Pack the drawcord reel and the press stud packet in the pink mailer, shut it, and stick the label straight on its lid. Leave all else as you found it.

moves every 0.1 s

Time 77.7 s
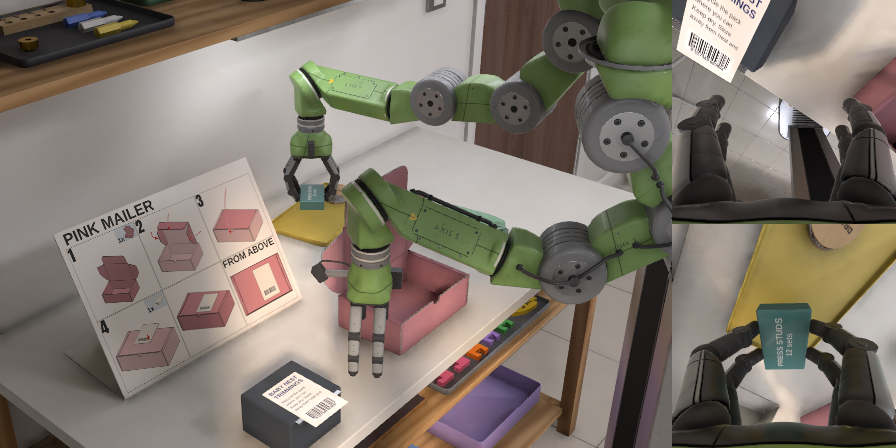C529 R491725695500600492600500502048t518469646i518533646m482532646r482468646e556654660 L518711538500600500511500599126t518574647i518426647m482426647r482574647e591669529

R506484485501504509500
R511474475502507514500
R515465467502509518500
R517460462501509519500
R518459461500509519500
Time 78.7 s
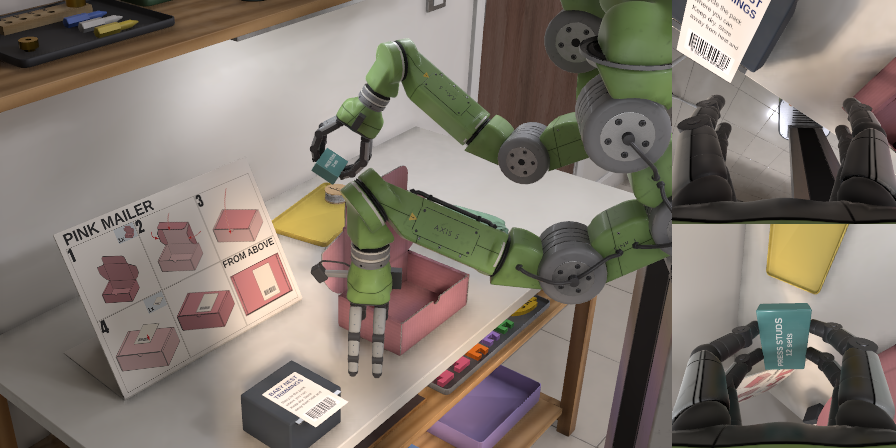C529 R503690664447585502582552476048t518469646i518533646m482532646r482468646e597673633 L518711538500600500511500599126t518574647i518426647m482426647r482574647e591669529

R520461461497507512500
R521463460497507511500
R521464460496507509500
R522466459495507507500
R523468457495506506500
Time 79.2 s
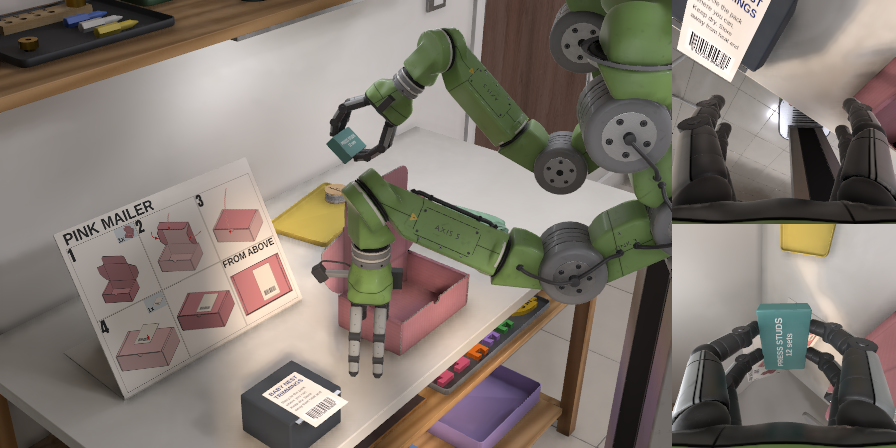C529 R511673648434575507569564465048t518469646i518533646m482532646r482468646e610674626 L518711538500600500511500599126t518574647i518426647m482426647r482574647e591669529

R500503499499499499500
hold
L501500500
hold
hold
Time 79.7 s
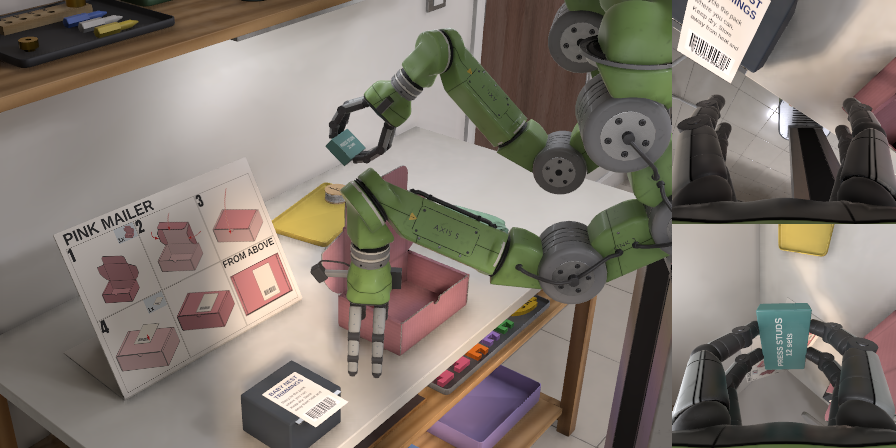C529 R511674648435575506570563465048t518469646i518533646m482532646r482468646e610674626 L517711538500600500511500599126t518574647i518426647m482426647r482574647e591669529

hold
hold
hold
hold
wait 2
Re498503501
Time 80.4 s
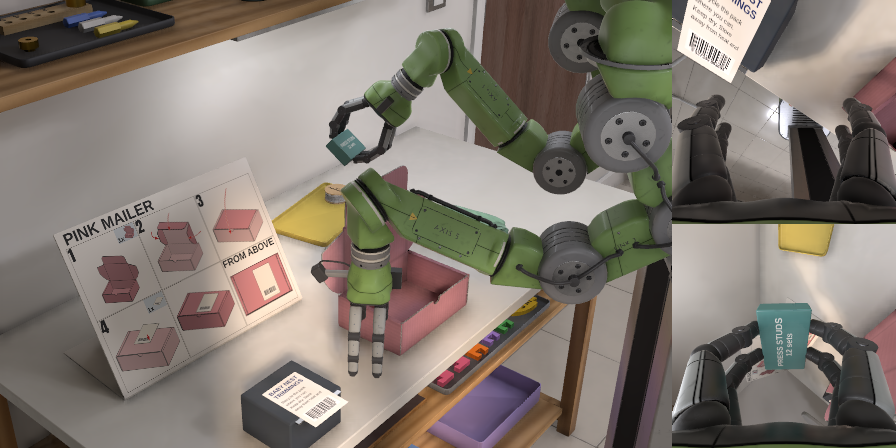C529 R511674648435576506570563465048t518469646i518533646m482532646r482468646e610674626 L518711538500600500511500599126t518574647i518426647m482426647r482574647e591669529

hold
hold
hold
hold
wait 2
R496498493500498501500
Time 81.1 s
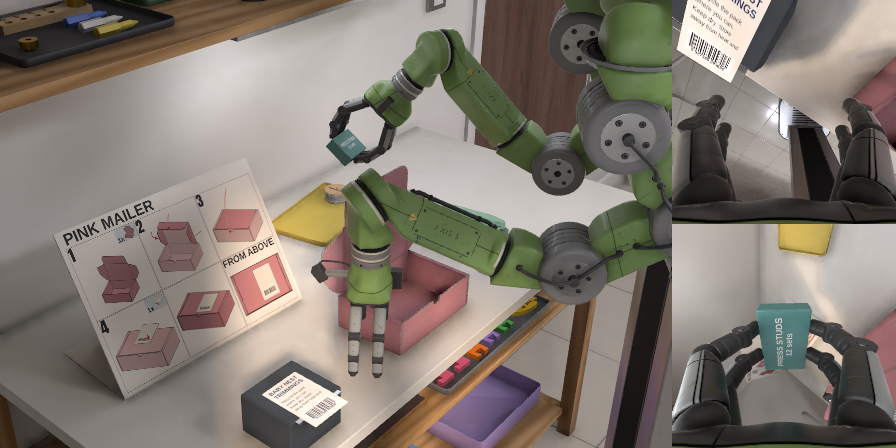C529 R511674648435576506570563465048t518469646i518533646m482532646r482468646e609675627 L518711538500600500511500599126t518574647i518426647m482426647r482574647e591670529

R490496486500496502500
R486495480500494503500
R485494477500493504500
R487491472500492505500
R490488469500491505500
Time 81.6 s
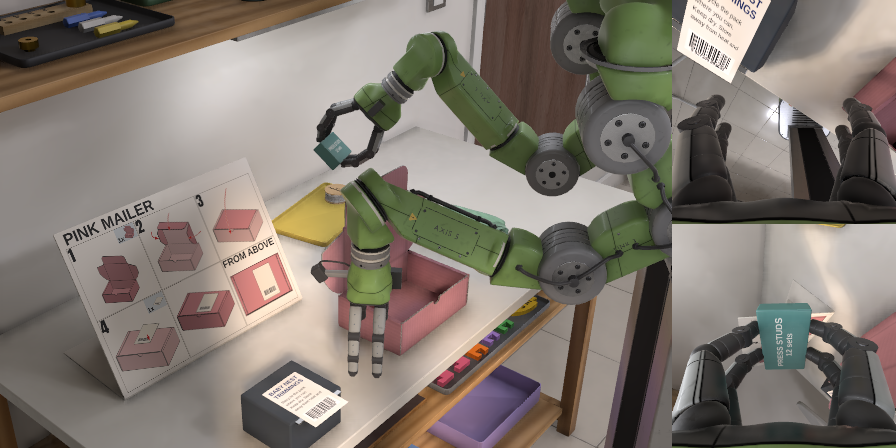C529 R504672638431572499570566473048t518469646i518533646m482532646r482468646e606676627 L517711538500600500511500599126t518574647i518426647m482426647r482574647e591670529

R493486466499491506500
R496485465499492506500
R503484464498495504500
R510483465497500501500
R520484469495508498500
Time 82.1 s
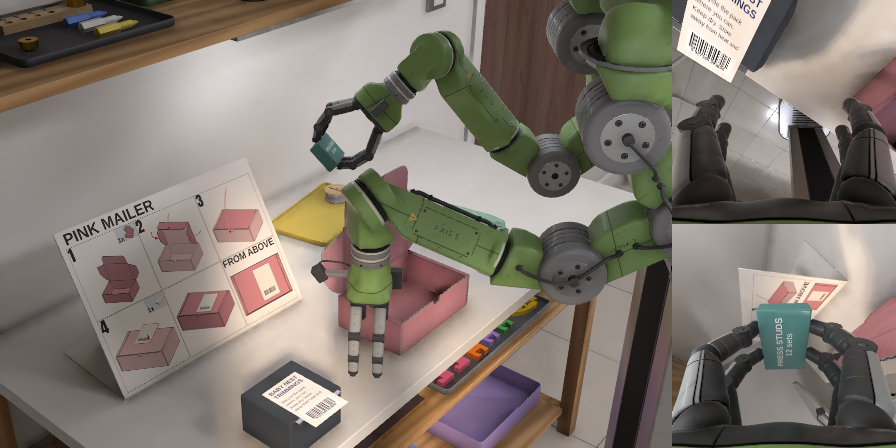C529 R503664620426567491567571477048t518469646i518533646m482532646r482468646e605675626 L518711538500600500511500599126t518574647i518426647m482426647r482574647e591670529

R529485475494515495500
R535487479493519492500
R536490481493520491500
R535498479493517489500e502487498
R534508477493512487500e500492498
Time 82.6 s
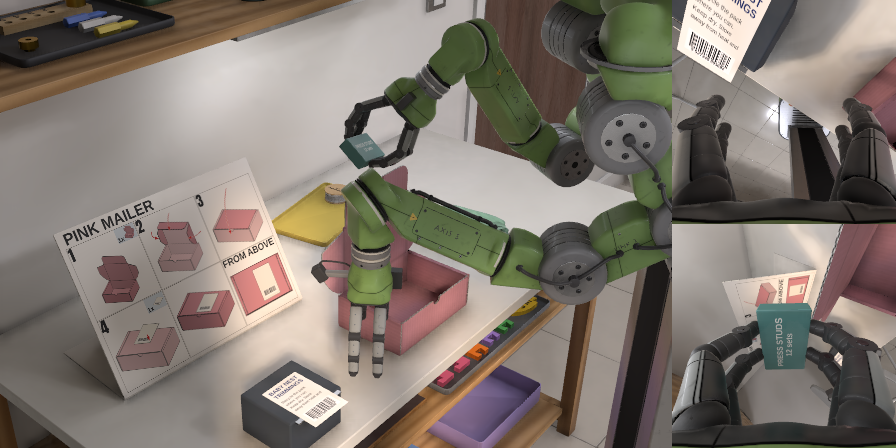C529 R520659609434575504564558450048t518469646i518533646m482532646r482468646e608669624 L518711538500600500511500599126t518574647i518426647m482426647r482574647e591669529

R530520476493508485500
R526530477494505485500
R521537480495503484500
R518542483495502484500
R514545486495502484500e503506502
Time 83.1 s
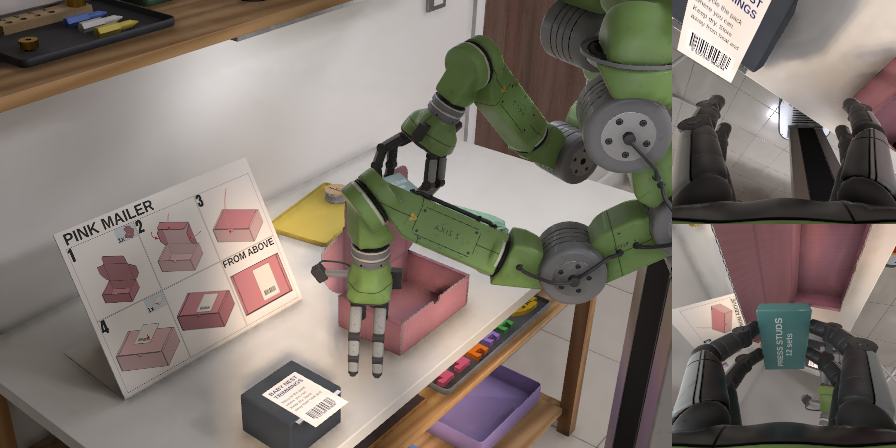C529 R532675598456590501571535439048t518469646i518533646m482532646r482468646e611669625 L518711538500600500511500599126t518574647i518426647m482426647r482574647e591669529

R512547488496501485500e502508501
R510547489496501485500e501507501
R509547490496501485500e499507500
R508547492497501485500
R507546493497501486500
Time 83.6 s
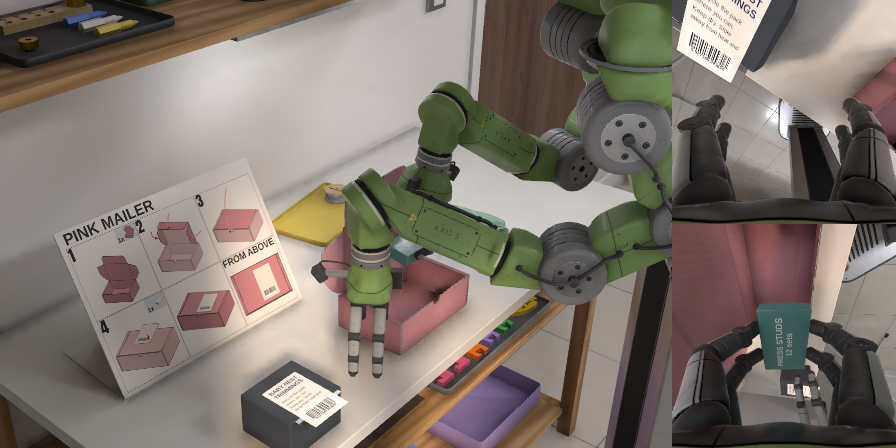C529 R538700592482598496576511436048t518469646i518533646m482532646r482468646e611673625 L518711538500600500511500599126t518574647i518426647m482426647r482574647e591670529

R505536494498500489500
R503525496498500492500
R502512498
R502504500
hold
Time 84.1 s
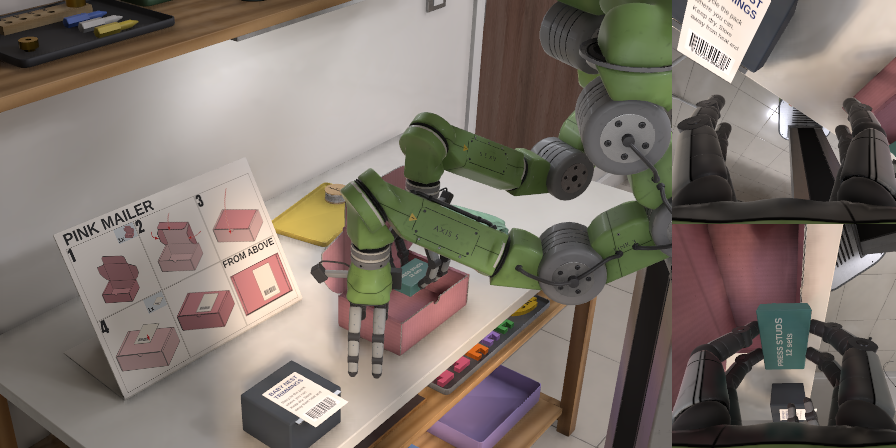C529 R539712590494600494576500435048t518469646i518533646m482532646r482468646e608676624 L517711538500600500511500599126t518574647i518426647m482426647r482574647e591670529

R501499501500500500500
hold
R501500500
R500501500
R496506503
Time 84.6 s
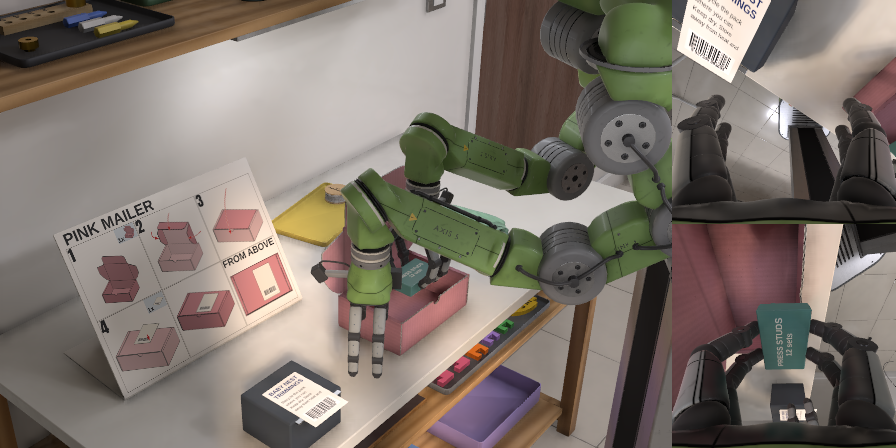C529 R539712590494600494576500435048t518469646i518533646m482532646r482468646e608677624 L517711538500600500511500599126t518574647i518426647m482426647r482574647e591670529

R490512508e497501499
R484521512
R481529514
R485535512
R491537508
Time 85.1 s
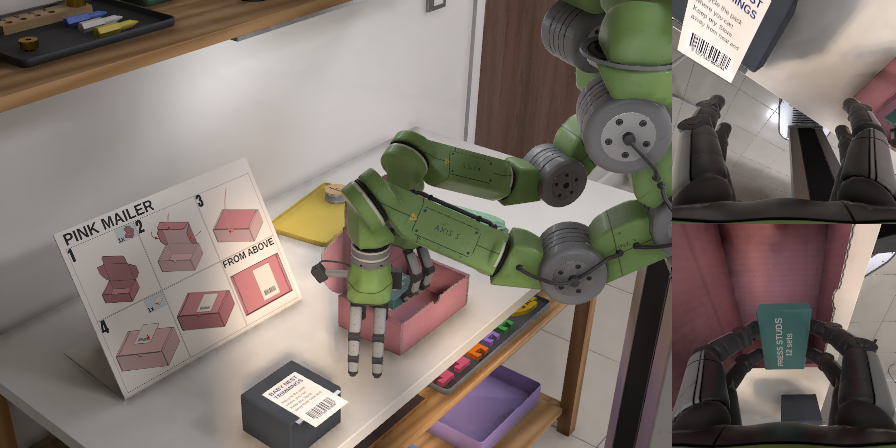C529 R532724595495600493576500435048t518469646i518533646m482532646r482468646e605680623 L517711538500600500511500599126t518574647i518426647m482426647r482574647e591669529

R496534504
R499529502
R500523501
R501518501
R500510501
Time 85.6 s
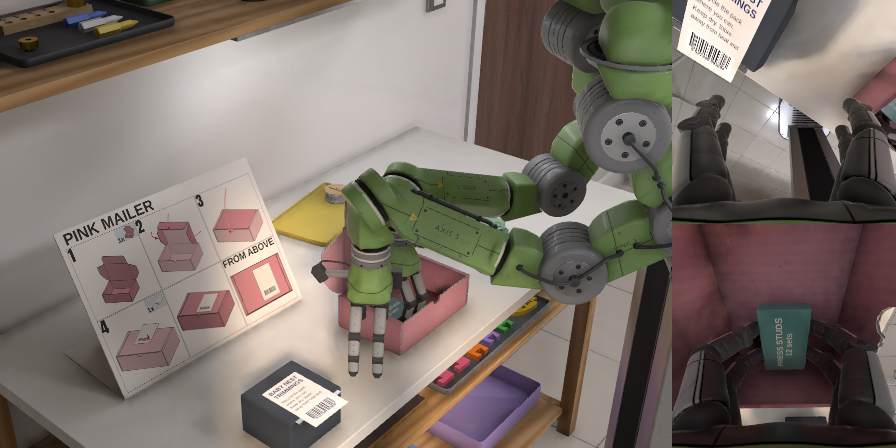C529 R530738597495600494576500435048t518469646i518533646m482532646r482468646e606685624 L518711538500600500511500599126t518574647i518426647m482426647r482574647e591669529

hold
hold
R502499500
Rt500512497i500480495m500480495r500519495
Rt500504499i500493499m500493499r500507499
Rt500499500i500501500m500501500r500499500
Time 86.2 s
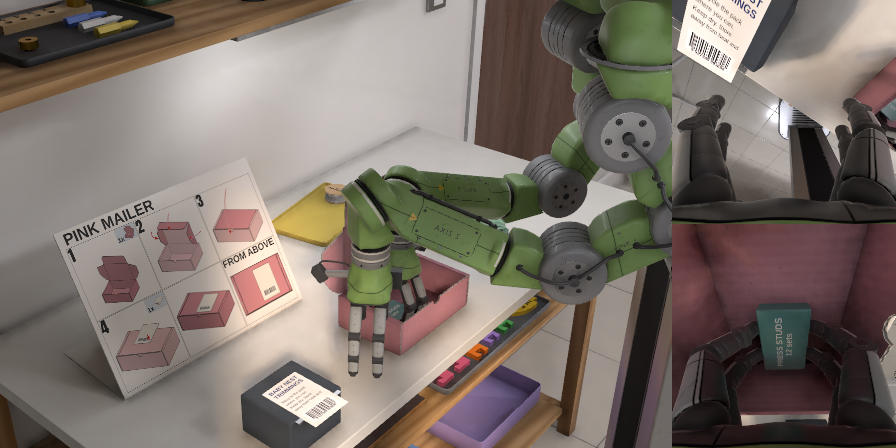C529 R530739597494600494576500435050t518467646i518533646m482533646r482467646e607685624 L518711538500600500511500599126t518574647i518426647m482426647r482574647e591669529

Rt500499500r500499500
Rt500499500i500502500m500502500r500499500
Rt500498500i500502500m500502500r500498500
Rt500496500i500504500m500504500r500497500
Rr500497500
Ri500501500m500502500
hold
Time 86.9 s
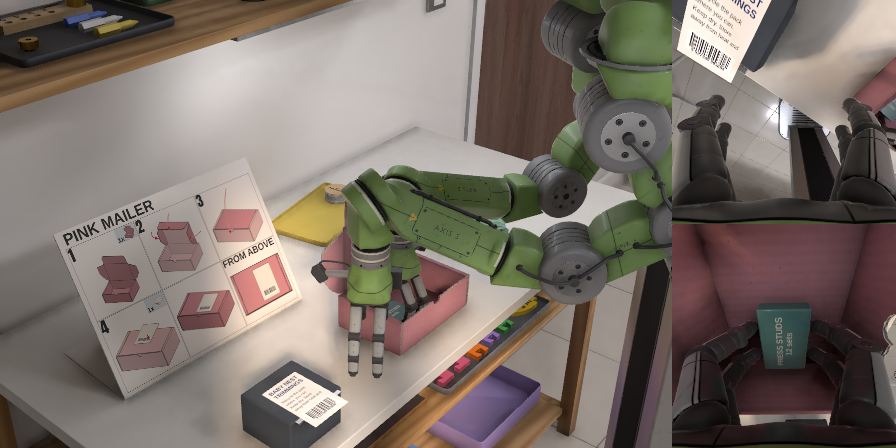C529 R530739597494600494576500435060t518462646i518538646m482538647r482463647e607685624 L518711538500600500511500599126t518574647i518426647m482426647r482574647e591669529

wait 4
R501498500
R501491500
R501481499
R504469497
R506462495
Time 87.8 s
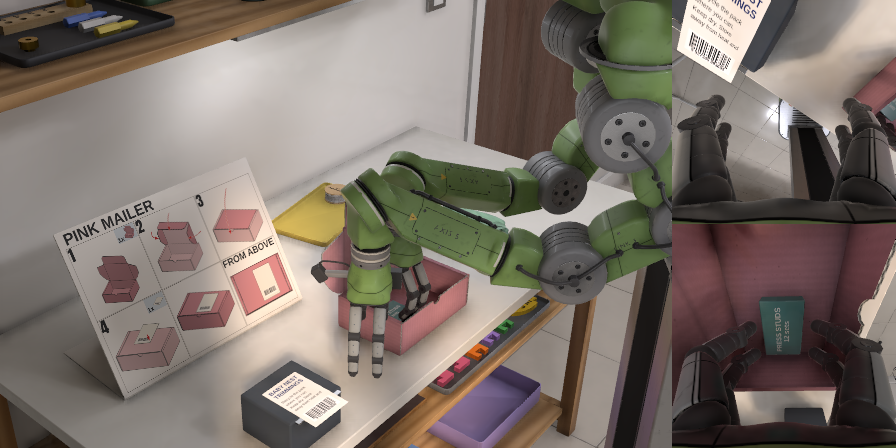C529 R531730596494600493576500435060t518462646i518538646m482538647r482463647e607684624 L517711538500600500511500599126t518574647i518426647m482426647r482574647e591669529

R507465495
R505474496
R503486497
R502495499
hold
hold
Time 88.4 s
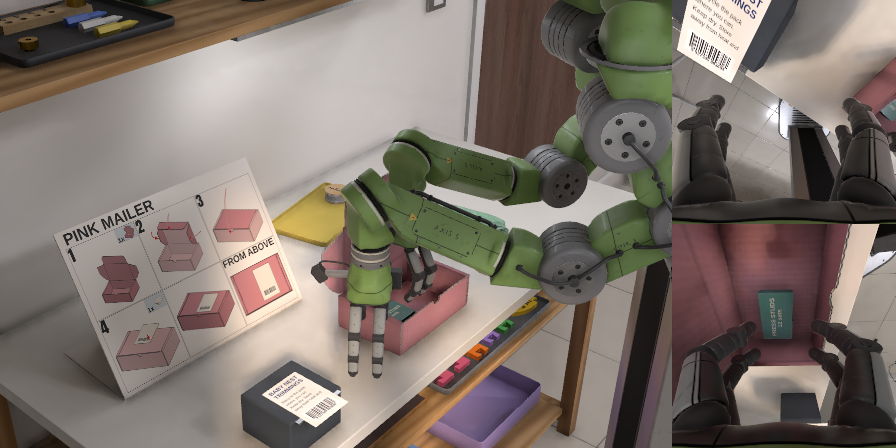C529 R533721594494600493576500435060t518462646i518538646m482538647r482463647e606680624 L517711538500600500511500599126t518574647i518426647m482426647r482574647e591669529

hold
hold
R501500501
hold
hold
R501500501
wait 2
R503490499t500496500i500504500m500504500r500495500
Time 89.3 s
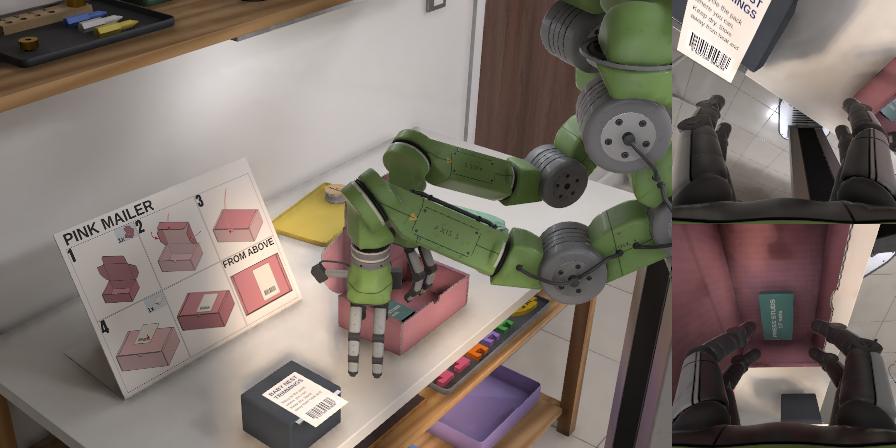C529 R533721595494600494576500435060t518462646i518538646m482538647r482463647e606680624 L518711538500600500511500599126t518574647i518426647m482426647r482574647e591669529

R505479498
R508465496501500503500r500496500
R511455495501500506500
R511448496502499511500
R508446499503499515500
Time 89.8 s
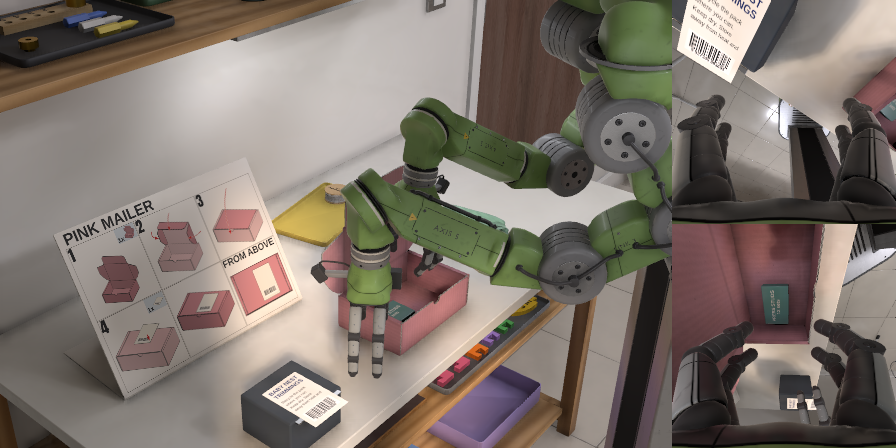C529 R536703593485599495576508436067t518458646i518541646m482542647r482458647e609674625 L518711538500600500511500599126t518574647i518426647m482426647r482574647e591669529

R502445504504499517500
R495445509504499517500
R490447512504498517500
R487449515504498516500
R483451518505498516500
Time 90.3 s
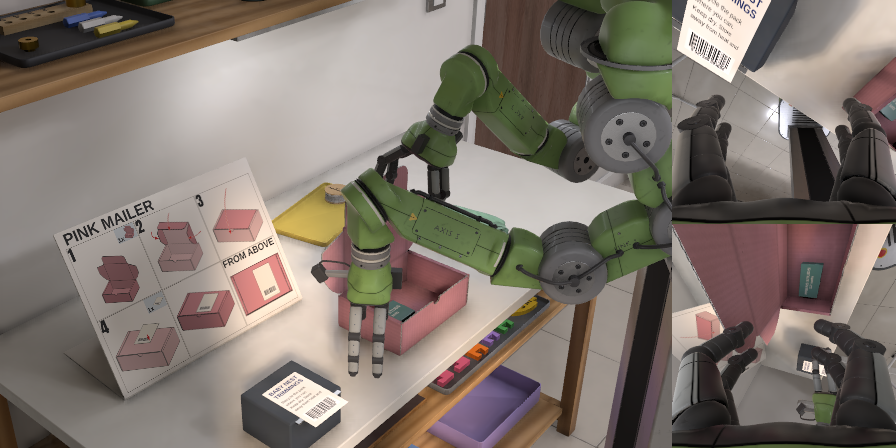C529 R532676598457590500572534439067t518458646i518541646m482542647r482458647e612668626 L518711538500600500511500599126t518574647i518426647m482426647r482574647e591669529

R479455522506497517500
R472465525507493518500
R466476529508490517500
R462490532509488513500
R463501535510488509500
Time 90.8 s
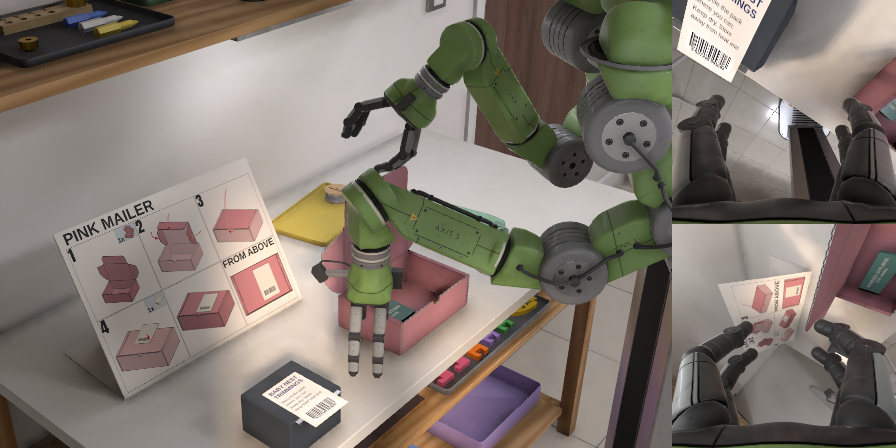C529 R516660611434575502566560454067t518458646i518542646m482542647r482458647e607671624 L518711538500600500511500599126t518574647i518426647m482426647r482574647e591669529

R472508541511498501500
R482511548511510494500
R489514550510518491500
R490517550508519491500
R490522549506519492500
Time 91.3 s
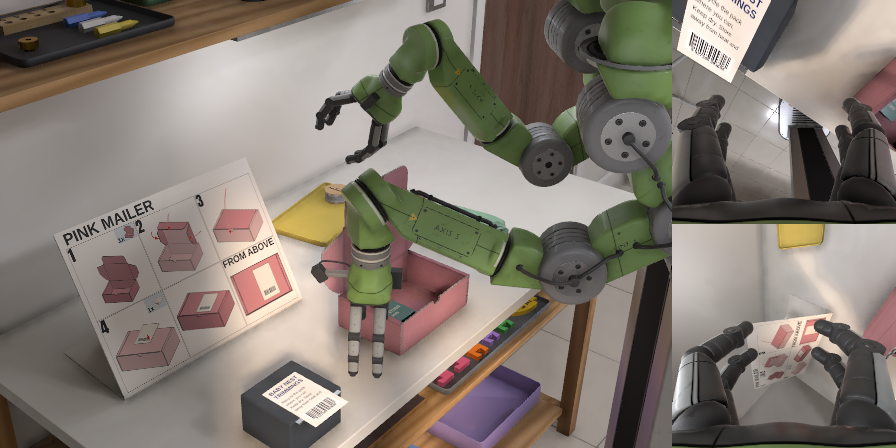C529 R506666636442578523565561456067t518458646i518542646m482542647r482458647e599669625 L518711538500600500511500599126t518574647i518426647m482426647r482574647e591669529

R490525548505518493500
R491529547503517494500
R492531546502516495500
R493533545500515495500
R493534544499514496500
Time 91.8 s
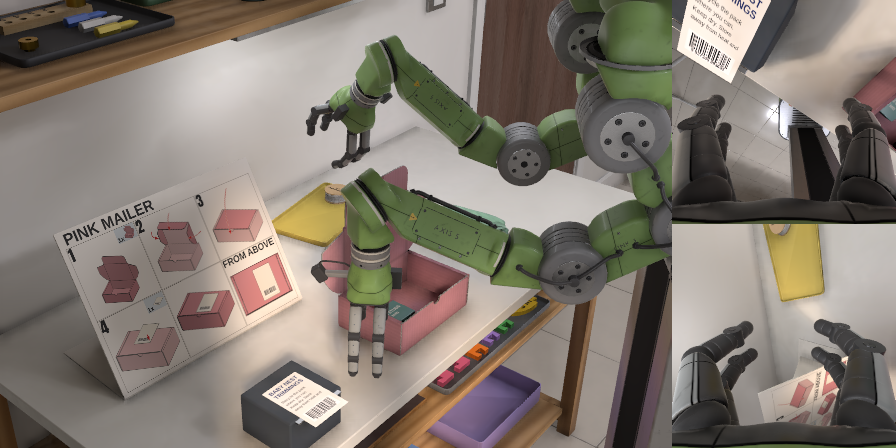C529 R501681660461582541557557440067t518458646i518542646m482542647r482458647e590671628 L518711538500600500511500599126t518574647i518426647m482426647r482574647e591669529

R494535544497513497500
R495536543495512497500
R497536543494511497500
R498536543493511497500
R500536544491510497500
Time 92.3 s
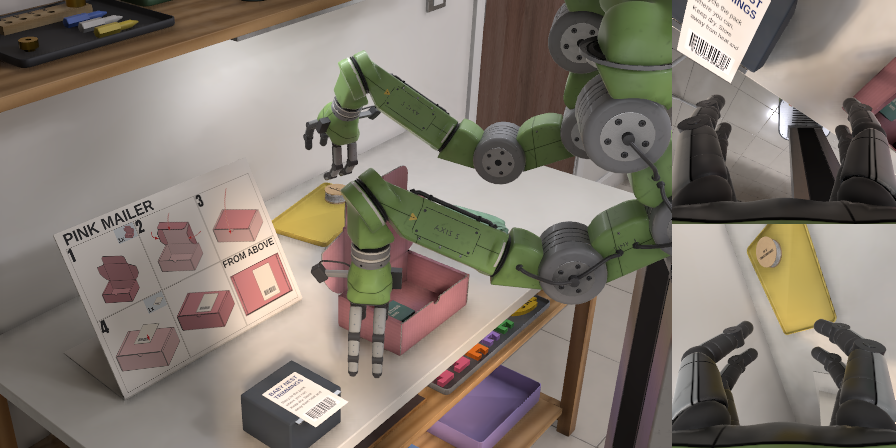C529 R499699683475588540547547425067t518458646i518542646m482542647r482458647e582673635 L518711538500600500511500599126t518574647i518426647m482426647r482574647e591669529

R501536544490509497500
R503535545489508497500
R504534546487507497500
R507532547485506497500
R509530547484506497500
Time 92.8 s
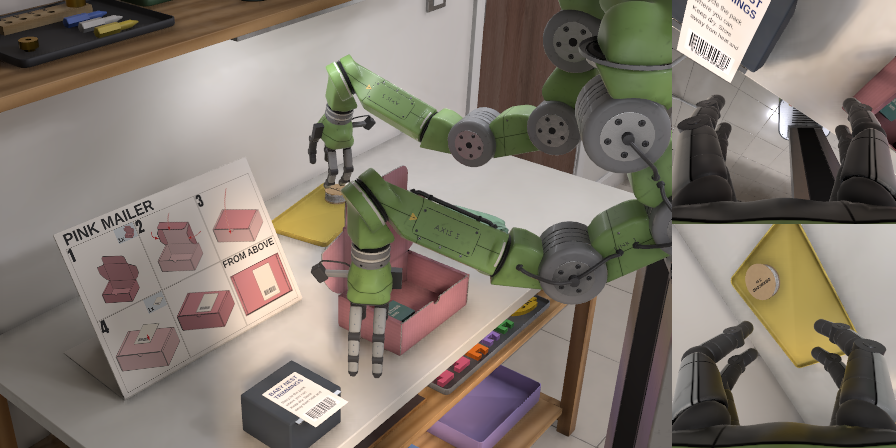C529 R500716706485596523538527411067t518458646i518542646m482542647r482458647e573670651 L518711538500600500511500599126t518574647i518426647m482426647r482574647e591669529

R510527547484505496500
R511524545484503496500
R511517536487502497500
R509511524491502499500
R505505511495501500500
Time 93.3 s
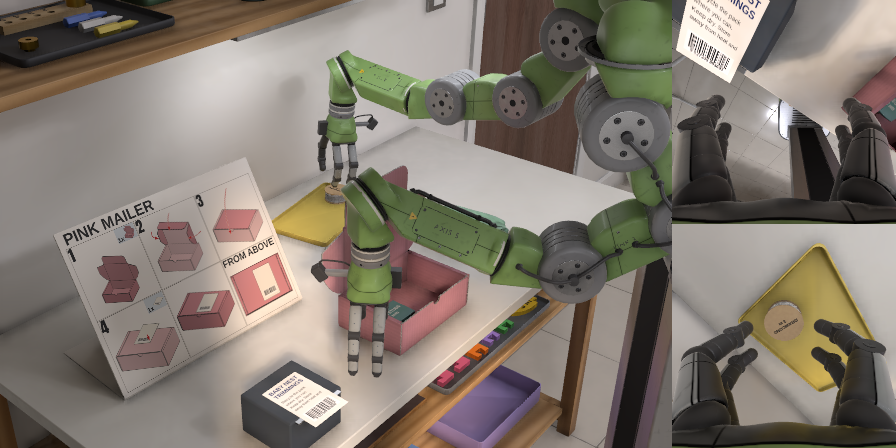C529 R504728726492600499534502406067t518458646i518542646m482542647r482458647e565658672 L517711539500600500511500599126t518574647i518426647m482426647r482574647e591669529

hold
hold
hold
hold
hold
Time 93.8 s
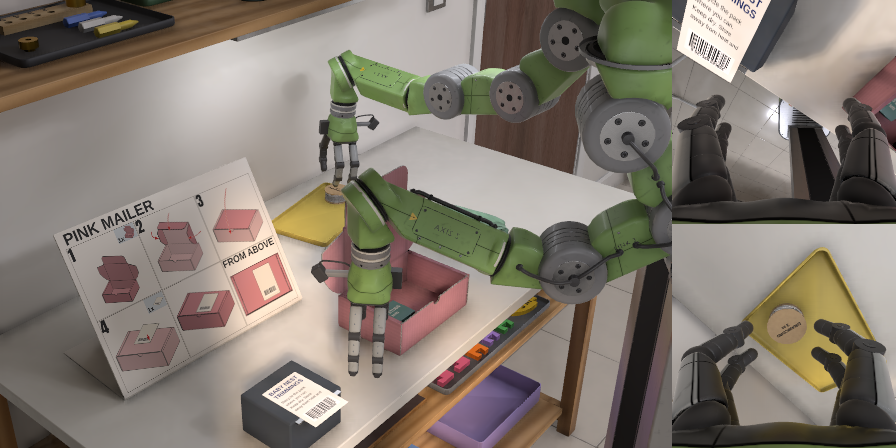C529 R505728726492600497534500406067t518458646i518542646m482542647r482458647e564657674 L518711538500600500511500599126t518574647i518426647m482426647r482574647e591669529

R501499498
hold
hold
hold
R501506498t500505500i500495500m500495500r500505500e498494501
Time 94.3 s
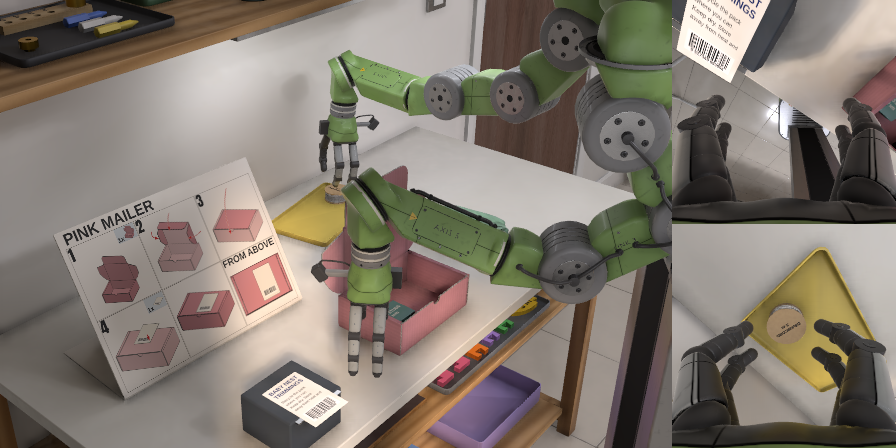C529 R505728726491600497534500406067t518458646i518542646m482542647r482458647e565657673 L518711538500600500511500599126t518574647i518426647m482426647r482574647e591669529

R501513497
R501518497t500505500i500495500m500495500r500505500
R501519498t500505500i500495500m500495500r500505500
R501517499t500505500i500495500m500495500r500505500
R501514499t500505500i500495500m500495500r500505500
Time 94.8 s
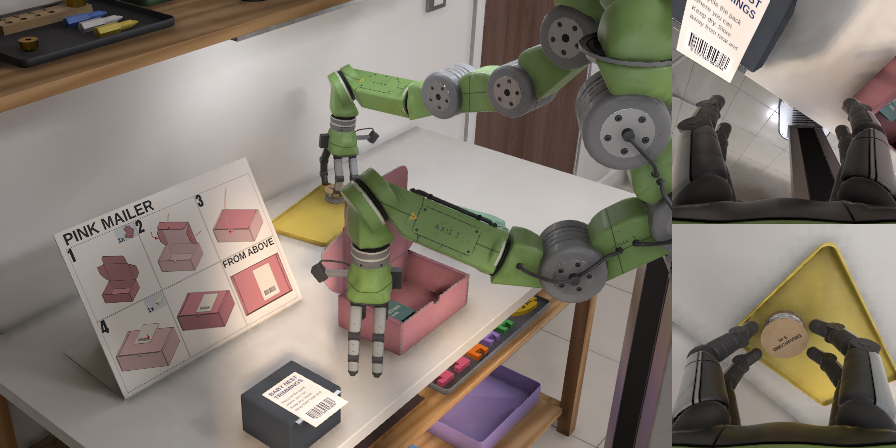C529 R505737725492600497534500406053t518466646i518535647m482535647r482465647e563657674 L518711538500600500511500599126t518574647i518426647m482426647r482574647e591669529

R501508499t500505500i500495500m500495500r500505500
Rt500505500i500495500m500495500r500505500
Rt500505500i500495500m500495500r500505500
Rt500505500i500495500m500495500r500505500
Rt500505500i500495500m500495500r500505500
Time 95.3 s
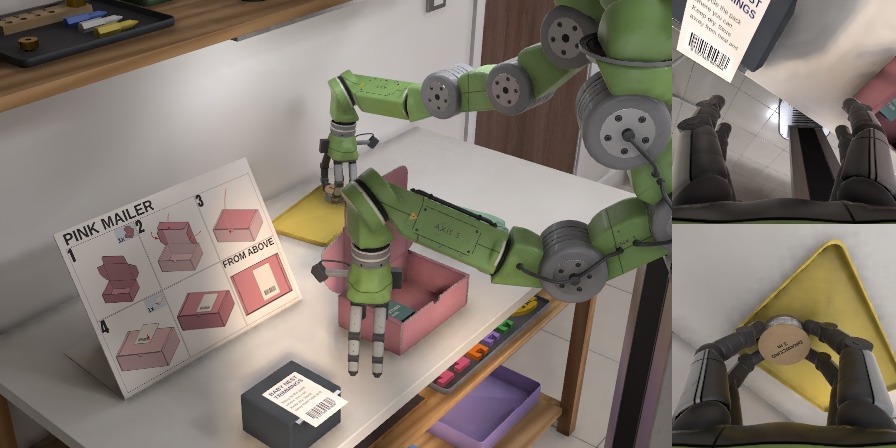C529 R505739725492600497534500406039t518473647i518528647m482529647r482472647e563657674 L518711538500600500511500599126t518574647i518426647m482426647r482574647e591669529

Rt500501500i500498500m500498500r500502500
Rt500507498i500489497m500489497r500511497
R501497498t500513495i500480493m500479493r500520493
R501490499t500518494i500474491m500473491r500526491
R501480499m500475491
R501469499i500476492
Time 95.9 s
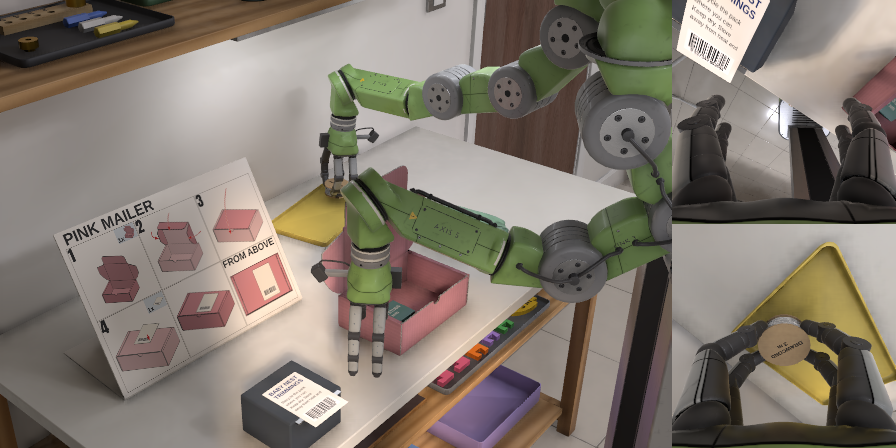C529 R505734725491600497534501406035t519475646i518526646m482527646r482473646e564657674 L517711538500600500511500599126t518574647i518426647m482426647r482574647e591669529

R501462498m500476492
R501465499
R501474499
R501486499
hold
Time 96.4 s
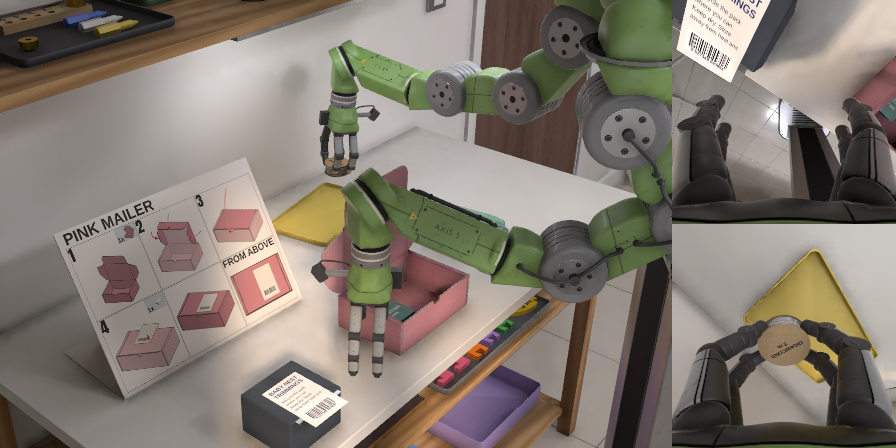C529 R505722725491600498534501406035t519475646i518526646m482527646r482474646e565655672 L518711538500600500511500599126t518574647i518426647m482426647r482574647e591669529

hold
hold
B500500499
B498504493
B495510481
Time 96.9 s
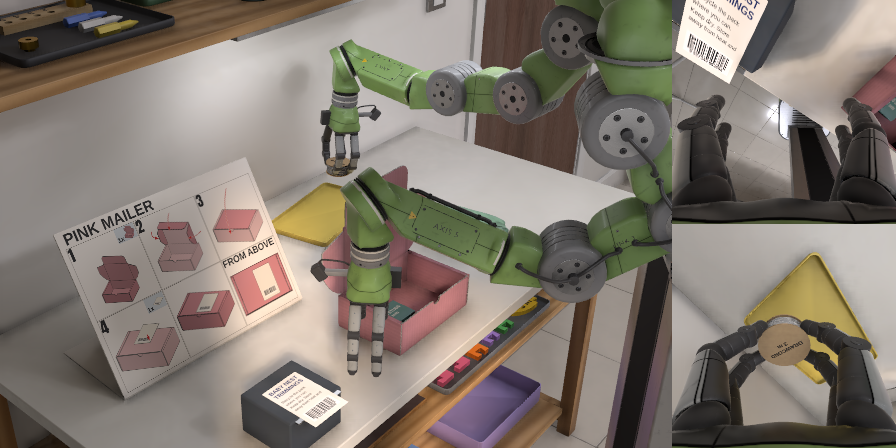C529 R507722726492600497532500405035t519475646i518526646m482527646r482474646e566655673 L517711539500600500512500599126t518574647i518426647m482426647r482574647e591669529

B491519466
B488526452
B485533440
B483537431
B482541425
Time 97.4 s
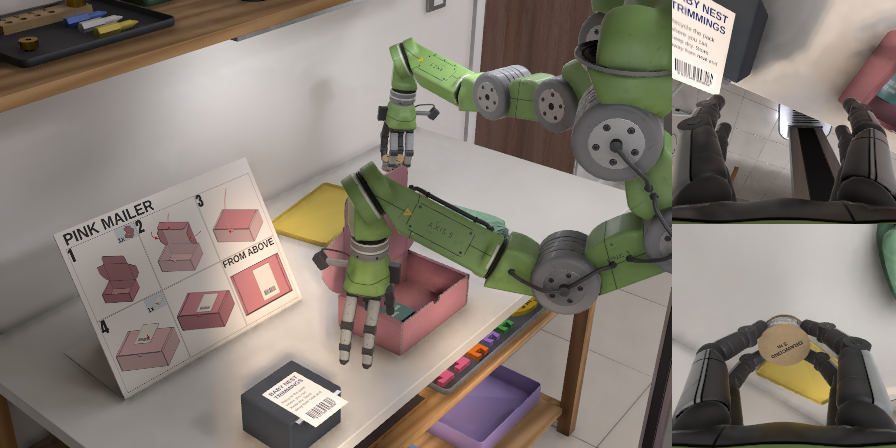C529 R544722730491600499513500401035t519475646i518526646m482527646r482474646e588655667 L517711544500600500531500595126t518574647i518426647m482426647r482574647e588669521

B481542422
B481543422
B482541424
B483539429
B485534437
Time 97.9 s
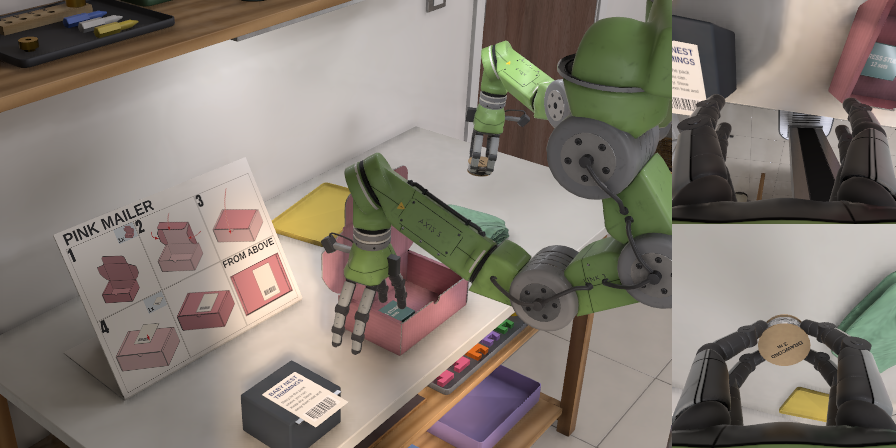C529 R593722724491600502487500401035t519475646i518526646m482527646r482474646e620655652 L519711552500600500555500583126t518574647i518426647m482426647r482574647e580669511

B487528447
B490521460
B493514474
hold
hold
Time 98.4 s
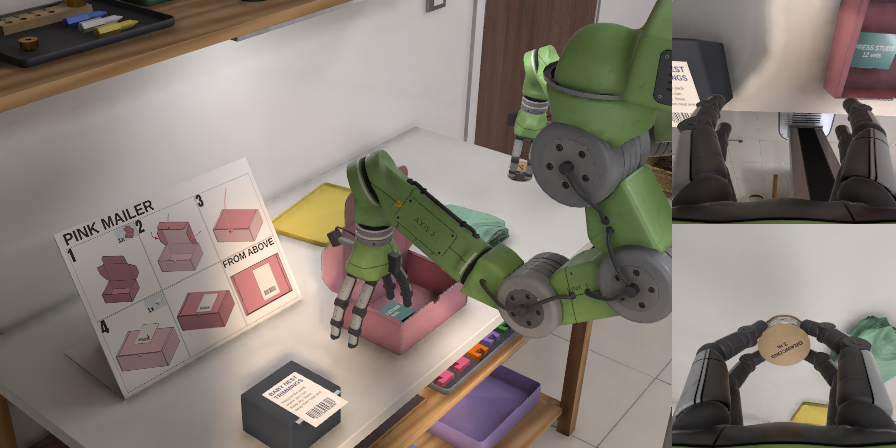C529 R611721718491600503476501403035t519475646i518526646m482527646r482474646e633655642 L519711555500600500564500577126t518574647i518426647m482426647r482574647e576669507

hold
hold
hold
hold
hold
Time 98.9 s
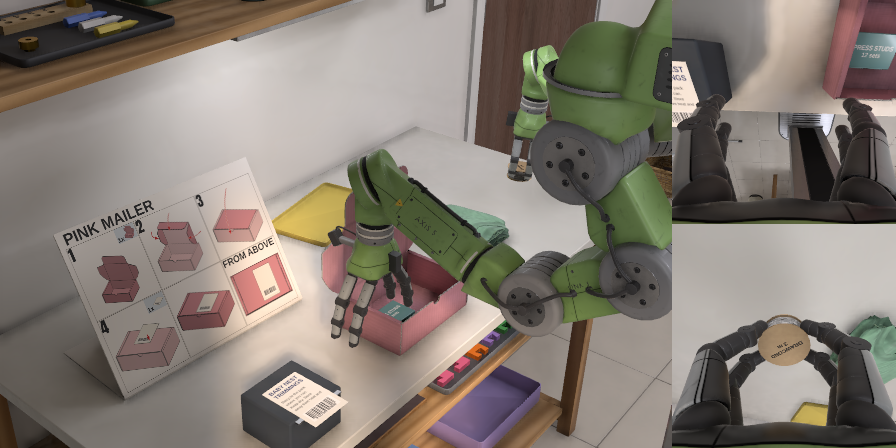C529 R611722719491600502477500403035t519475646i518526646m482527646r482474646e633655642 L520711555500600500564500577126t518574647i518426647m482426647r482574647e576669507

hold
R500499499
hold
hold
R498497495 L500498500500506502500t500494500i500506500m500506500r500494500
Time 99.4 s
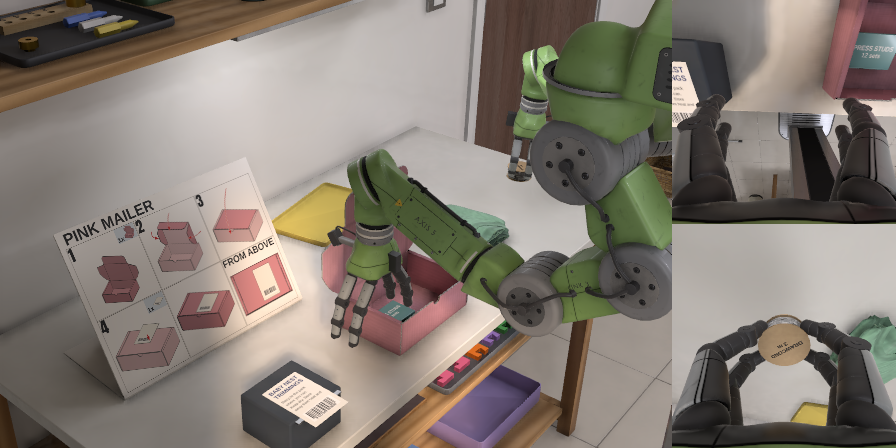C529 R611722719491600502477500403035t519475646i518526646m482527646r482474646e633655642 L520711555500600500564500577126t518574647i518426647m482426647r482574647e576669507

R496496491501499500500 L498497502500513504500t500489500i500511500m500511500r500489500e501501500
R493495486501497499500 L497495504500521506500t500488500i500512500m500512500r500488500
R491494482501496499500 L497494506500527507500t500490500i500511500m500511500r500489500
R489493478500496498500 L496493507500531509500t500493500i500511500m500511500r500489500
R487492475501495498500 L496492508500532509500t500495500i500511500m500511500r500489500
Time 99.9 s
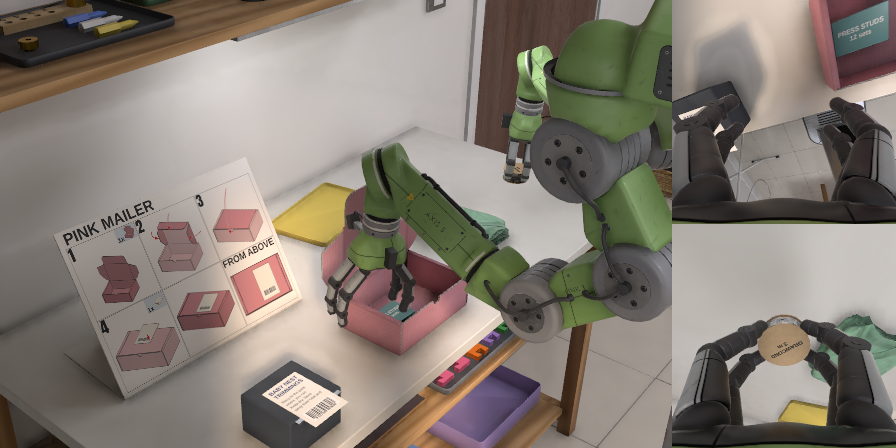C529 R607719711493600504482502402035t519475646i518526646m482527646r482474646e632658635 L518708559488599502590510543098t518558647i518444647m482444647r482556647e577672507

R485492472501494498500 L496492508500532509500t500495500i500511500m500511500r500489500
R485492471500494498500 L496491507500532509500t500494500i500511500m500511500r500489500
R485492471500494499500 L496491507500532509500t500493500i500511500m500511500r500489500
R485493470500494499500 L496491507500532509500t500492500i500511500m500511500r500489500
R485494470500493498500i501477492m501476492r501524492 L496491508500531510500t500491500i500512500m500512500r500488500e500512499
